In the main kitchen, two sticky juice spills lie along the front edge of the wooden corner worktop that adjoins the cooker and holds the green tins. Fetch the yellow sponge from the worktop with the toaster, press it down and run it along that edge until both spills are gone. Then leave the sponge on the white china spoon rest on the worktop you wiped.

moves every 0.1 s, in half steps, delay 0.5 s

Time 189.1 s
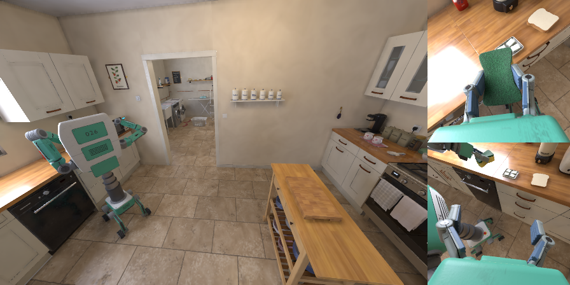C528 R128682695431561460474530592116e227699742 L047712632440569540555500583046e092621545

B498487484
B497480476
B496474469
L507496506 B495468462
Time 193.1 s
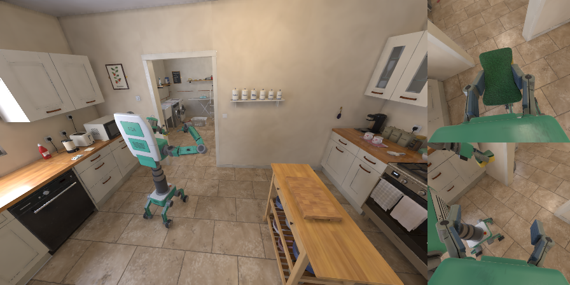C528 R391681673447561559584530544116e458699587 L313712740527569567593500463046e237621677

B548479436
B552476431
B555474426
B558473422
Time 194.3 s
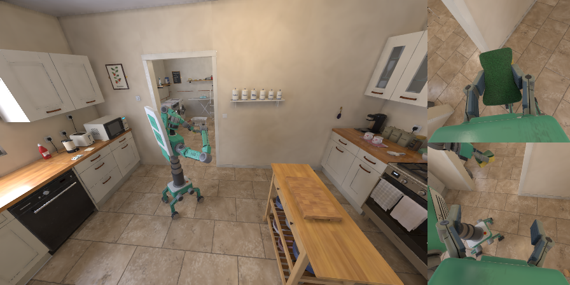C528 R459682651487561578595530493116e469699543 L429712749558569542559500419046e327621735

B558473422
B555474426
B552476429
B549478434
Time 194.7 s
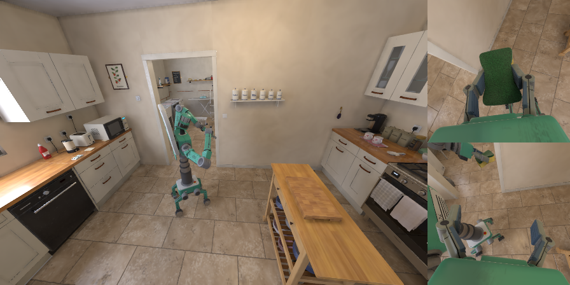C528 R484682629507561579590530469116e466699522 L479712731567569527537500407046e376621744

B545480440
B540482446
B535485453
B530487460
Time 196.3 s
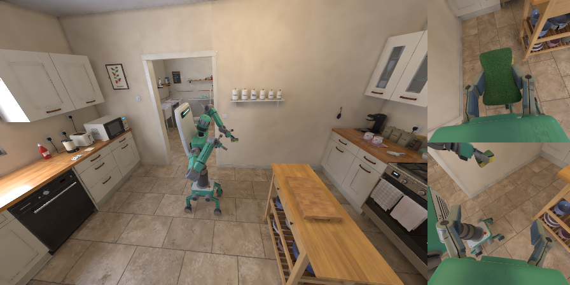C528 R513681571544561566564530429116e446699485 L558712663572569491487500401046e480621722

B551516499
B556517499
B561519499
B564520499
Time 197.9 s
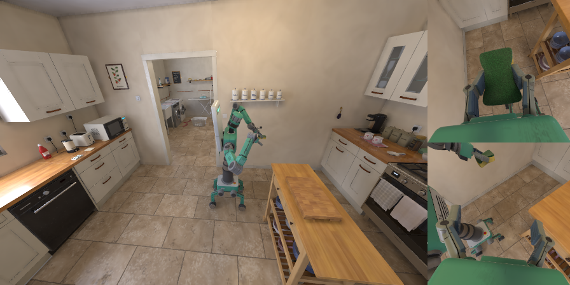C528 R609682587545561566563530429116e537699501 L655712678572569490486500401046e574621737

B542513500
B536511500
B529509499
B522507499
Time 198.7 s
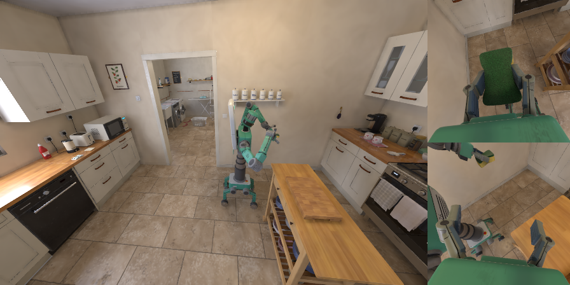C528 R653682594545561565563530428116e582699508 L700712685571569490485500401046e620621744

hold
hold
hold
hold
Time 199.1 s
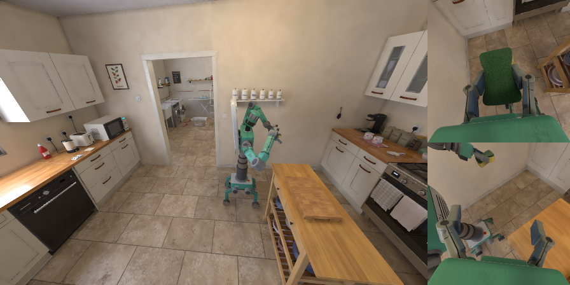C528 R658682595545561565563530428116e588699510 L705712686571569490485500401046e627621745

hold
hold
hold
B502500500
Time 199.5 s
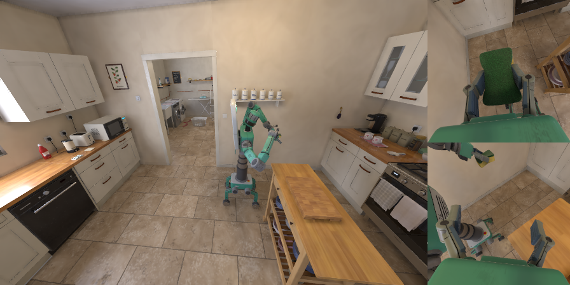C528 R658682594545561565563531428116e588699509 L705712685572569490485500401046e627621745

B506500500
B511500500
B516500500
B521501500
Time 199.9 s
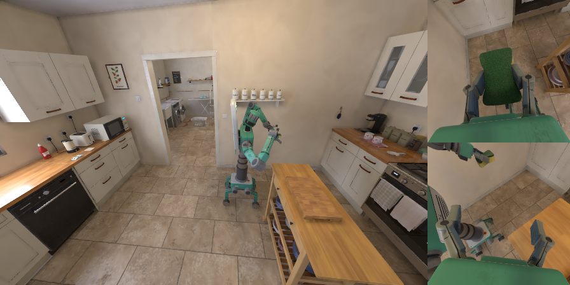C528 R658682594545561565563530428116e589699510 L705712686572569490485500401046e627621745

B525501500
B529501500
B532501500
B536501500
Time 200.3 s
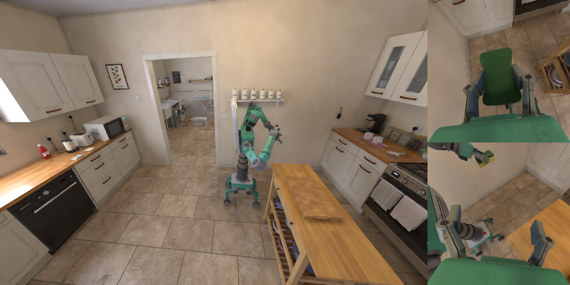C528 R661682594545561565563530428116e591699509 L707712685572569490485500401046e630621745

B541501501
B545501501
B548501500
B551501500
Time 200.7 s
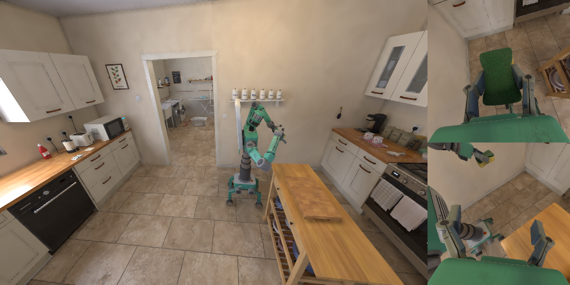C528 R672682593545561565563530428116e601699508 L719712684572569490485500401046e640621744

B554501500
B558502500
B561502501
B563502501
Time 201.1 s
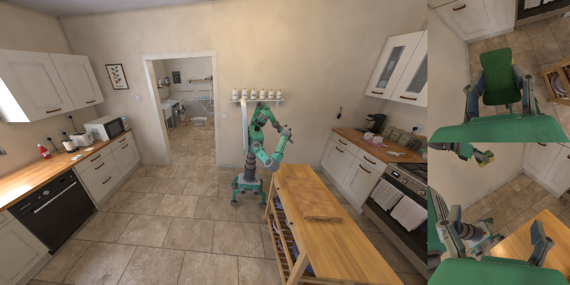C528 R690682591545561565563530428116e618699506 L736712682572569490486500401046e657621742

B566501500
B568502500
B570502500
B572502501
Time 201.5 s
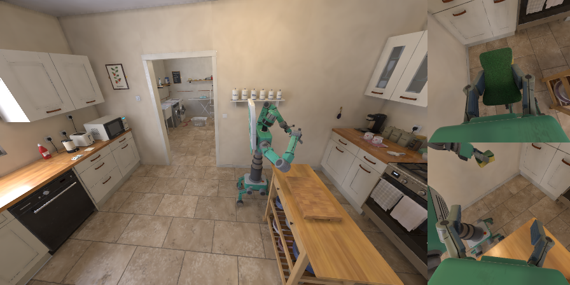C528 R713682588545561565563530428116e641699503 L759712679572569490486500401046e679621739

B574502501
B575502500
B576502500
B576502501
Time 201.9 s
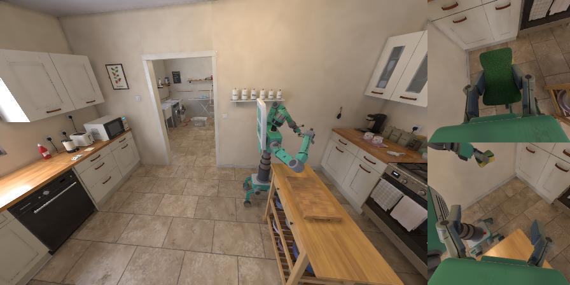C528 R742682585545561565563530429116e669699500 L788712676572569490486500401046e707621736

B577502501
B577502500
B578502500
B577502500
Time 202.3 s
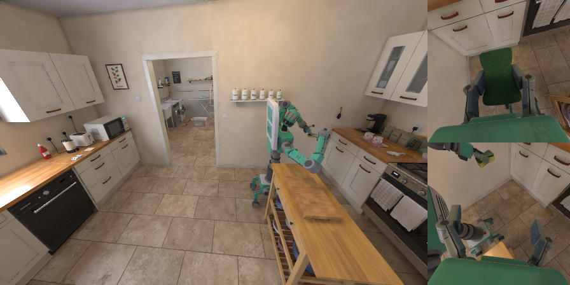C528 R773682581545561565563530429116e700699496 L819712672572569490486500401046e738621732

B577502501
B576502501
B575502500
B573502500
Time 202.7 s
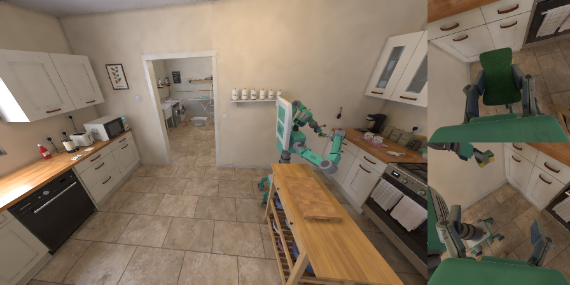C528 R806682577545561566563530429116e733699493 L852712669572569490486500401046e770621729

B572502501
B571502501
B569502500
B566502500
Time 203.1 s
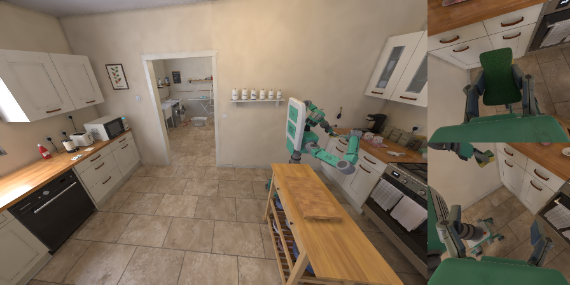C528 R838682574544561566563530429116e766699489 L884712665572569490486500401046e802621725

B563501500
B561501501
B558501501
B555502500
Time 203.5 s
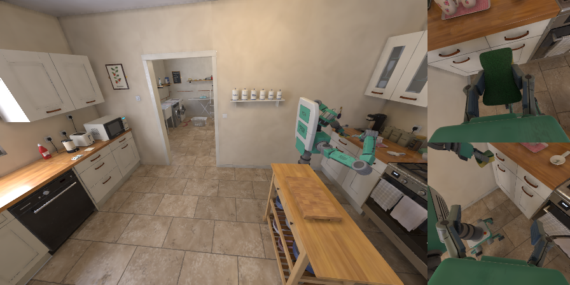C528 R869682571544561566563530429116e796699485 L915712662572569490486500401046e833621721

B552502500
B548502500
B545501500
B541501500
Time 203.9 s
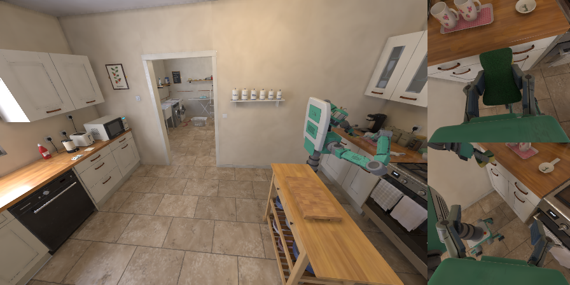C528 R896682568544561566564530429116e824699482 L941712659572569490486500401046e860621718

B537501500
B533501501
B529500501
B525500500
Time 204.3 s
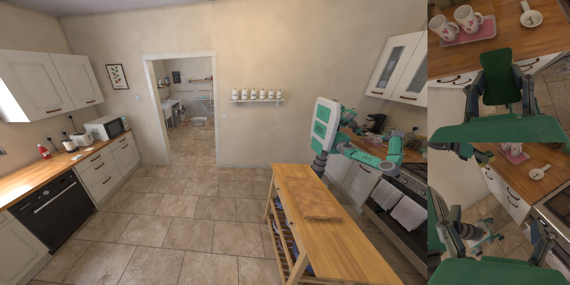C528 R917682565544561566564531429116e846699480 L963712657572569490486500401046e882621716

B520501500
B516501500
B512500500
B508500500
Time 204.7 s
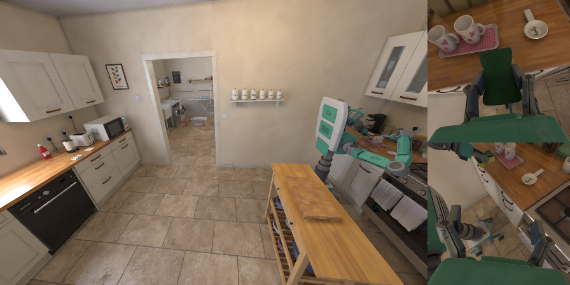C528 R933682564544561566564530429116e862699478 L978712655572569491487500401046e898621714

hold
hold
hold
hold
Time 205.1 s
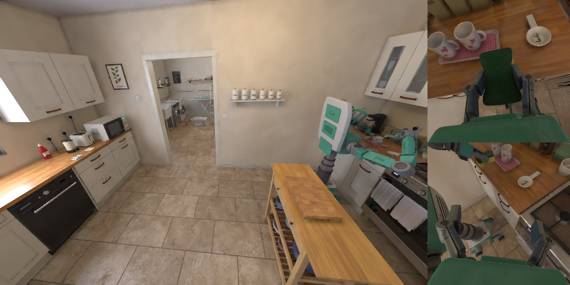C528 R941682563544561566564531429116e871699477 L986712654572569491486500401046e907621713

hold
L504502518e518506520
L506508537e537514551
L514518564e558528588
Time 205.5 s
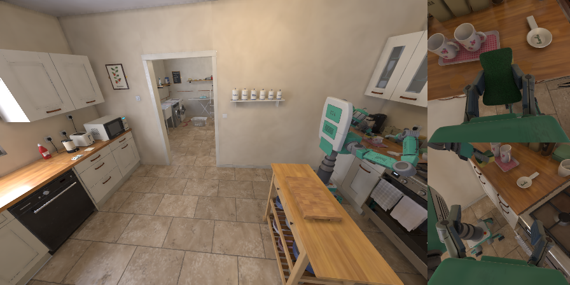C528 R942682563544561566564530429116e874699477 L987712654572569491487500401046e910621713

L522522582e570546618
L527526596e570566637
L527528602e558584645
L528530604500498500500e541596642
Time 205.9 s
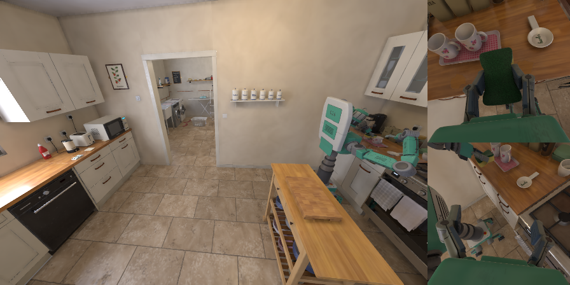C528 R942682562544561566564530429116e874699477 L988712656572569491487501401046e911621715

L526530605e513586619
L528530604e489574600
L527526602e482592603
L527528602499498498500e481624612
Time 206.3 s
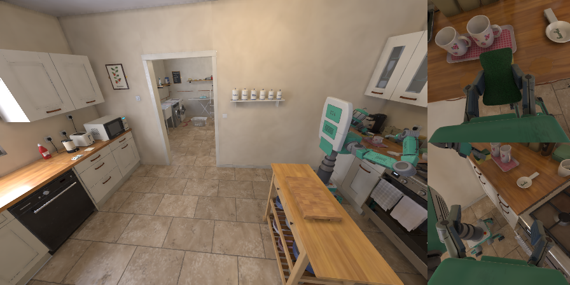C528 R942682563544561566564530429116e874699477 L993718674571569490486500401046e923631739

L528530604e477644608
L529530606e467646590
L527530602e459638569
L522536591502498499500e461616549
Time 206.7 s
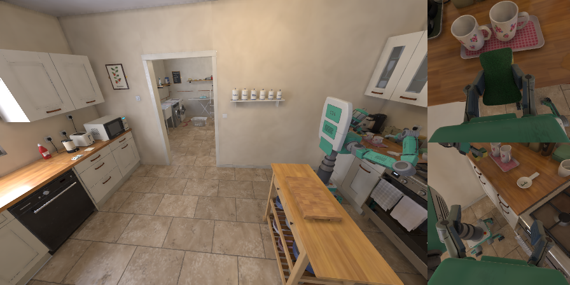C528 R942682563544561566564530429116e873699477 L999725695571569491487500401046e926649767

L519540575e468586530
L514544549
L507552525500498500500
L502554504
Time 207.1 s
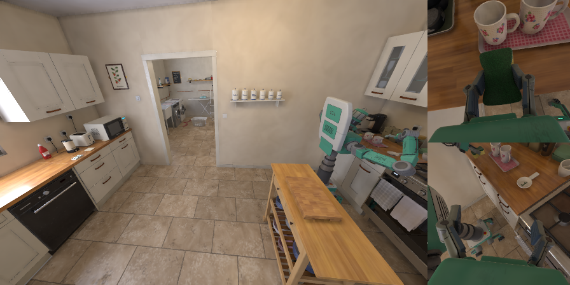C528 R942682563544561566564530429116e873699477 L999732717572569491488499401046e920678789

L497552488
L494534468
L491516451
L488508435498502501490e555436466
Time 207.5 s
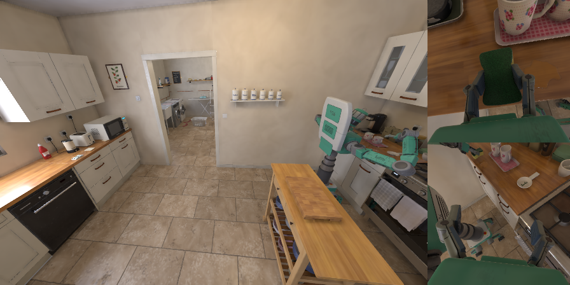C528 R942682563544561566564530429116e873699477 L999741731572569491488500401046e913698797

L488504426498502501490e562436458
L489502424499500503490e567446454
L489504424499500503504
L487504424
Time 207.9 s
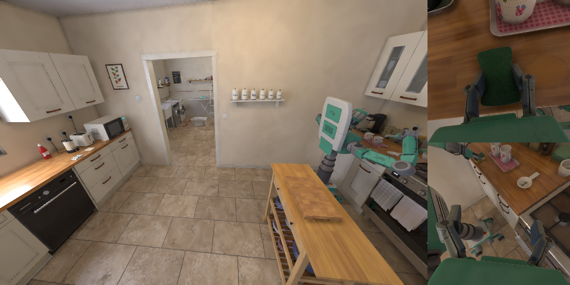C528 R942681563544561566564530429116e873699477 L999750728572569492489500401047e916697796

L487502424498502501497
L487502424
L488502426
L488502426
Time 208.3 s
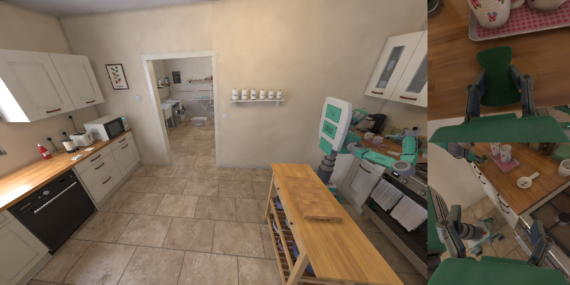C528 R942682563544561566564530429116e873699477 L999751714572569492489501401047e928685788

L488502426
L488502426
L488502426
L488502426
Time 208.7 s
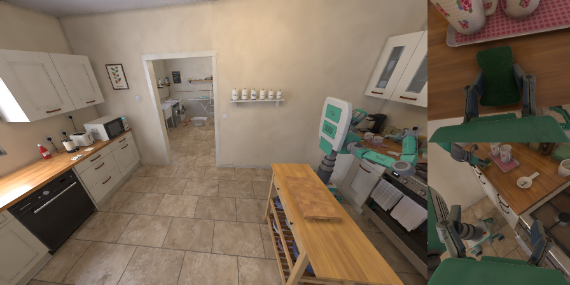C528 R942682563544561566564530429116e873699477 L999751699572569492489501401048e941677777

L488502426
L488502426
L489502428
L489502428
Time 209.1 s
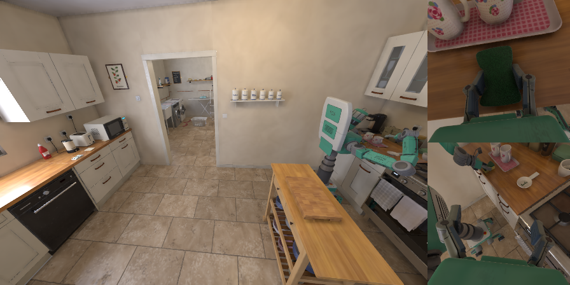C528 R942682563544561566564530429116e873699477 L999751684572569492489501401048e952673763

L489502428
L488502426
L488502426
L489502428
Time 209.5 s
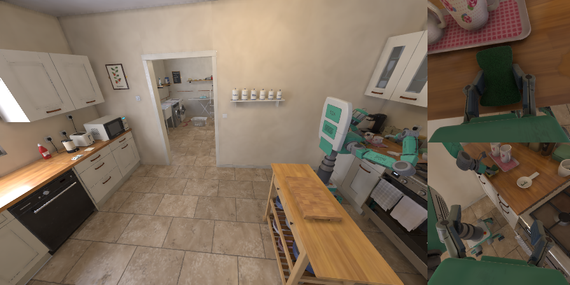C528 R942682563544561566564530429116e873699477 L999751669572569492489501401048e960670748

L489502428
L489502428498500501500
L489502428
L489502428
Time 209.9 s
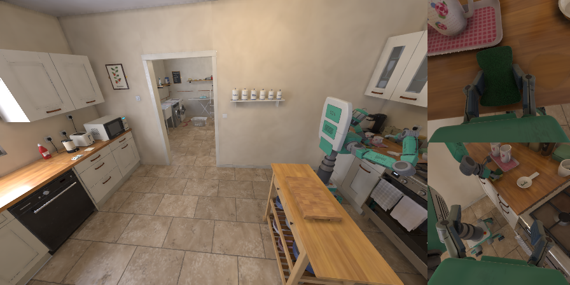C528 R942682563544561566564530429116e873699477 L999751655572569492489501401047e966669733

L490502430
L489502428
L489502428
L487502429
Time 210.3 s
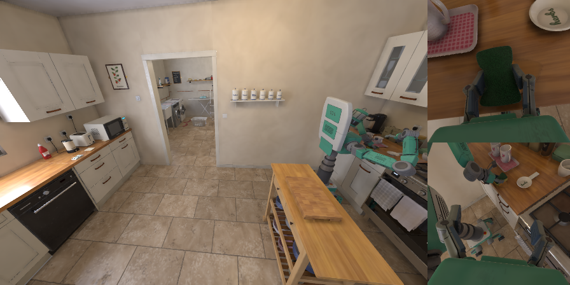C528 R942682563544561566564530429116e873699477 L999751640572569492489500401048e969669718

L487502429
L487496429
L489488433
L491464442
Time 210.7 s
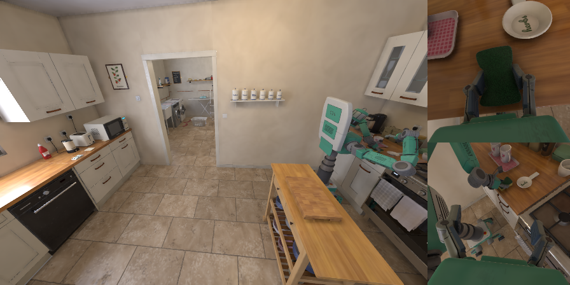C528 R942682563544561566564530429116e873699477 L997751625572569492489500401048e970671704

L492436455
L493418466
L494418472
L495436480
